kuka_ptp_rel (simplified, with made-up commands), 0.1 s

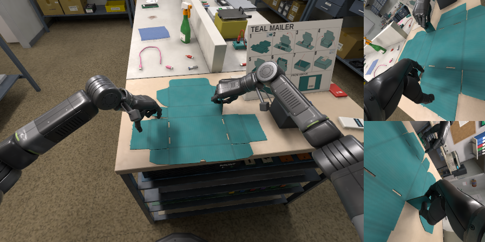R joints 57 29 -44 63 88 -67 -83, 615 -156 40, 37 12 -92, -2 99 12, 0, tips 17 37 105, 19 51 108, 6 45 63, -10 43 56, -22 41 51. L joints 54 40 -55 103 60 -67 7, 498 117 51, 0 0 -100, -72 70 0, 48, tips 15 -4 124, 15 -89 125, 6 -44 75, -10 -41 66, -21 -39 60. Torso joints 333. Base. Head 0 48. Camera 79 0 542, 65 0 -76, 0 -100 0

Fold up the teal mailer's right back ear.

R: PTP_REL {A1 -0.27, A2 -0.33, A3 -0.42, A4 1.35, A5 -1.29, A6 0.96, A7 2.34}
